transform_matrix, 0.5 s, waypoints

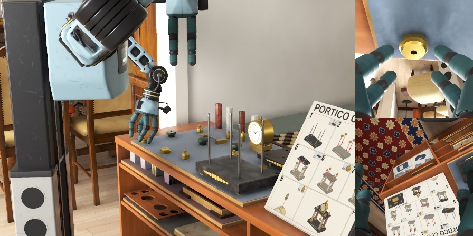R 268 -230 424, 0 0 -100, 0 100 0, 112, tips 19 -66 131, 19 66 131, -19 66 131, -19 -66 131. L 110 500 36, -28 -20 -94, 57 -82 0, 45, tips 19 31 131, 19 -31 131, -19 -31 131, -19 30 131. Base. Camera 276 -1463 603, -2 97 -25, 100 1 -2
right matrix: -1.000 0.000 -0.002 0.268 0.000 1.000 -0.001 -0.230 0.002 -0.001 -1.000 0.424; gripper: 0.112; thumb: 0.019 -0.066 0.131; index: 0.019 0.066 0.131; middle: -0.019 0.066 0.131; ring: -0.019 -0.066 0.131
left matrix: 0.772 0.571 -0.281 0.110 0.535 -0.821 -0.199 0.500 -0.344 0.003 -0.939 0.036; gripper: 0.045; thumb: 0.019 0.031 0.131; index: 0.019 -0.031 0.131; middle: -0.019 -0.031 0.131; ring: -0.019 0.030 0.131
base: 0.000 0.000 0.000

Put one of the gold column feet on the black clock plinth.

right matrix: -1.000 0.000 -0.002 0.268 0.000 1.000 -0.002 -0.230 0.002 -0.002 -1.000 0.424
left matrix: 0.772 0.571 -0.281 0.110 0.535 -0.821 -0.199 0.501 -0.344 0.003 -0.939 0.035; gripper: 0.022; thumb: 0.019 0.018 0.131; index: 0.019 -0.018 0.131; middle: -0.019 -0.018 0.131; ring: -0.019 0.018 0.131
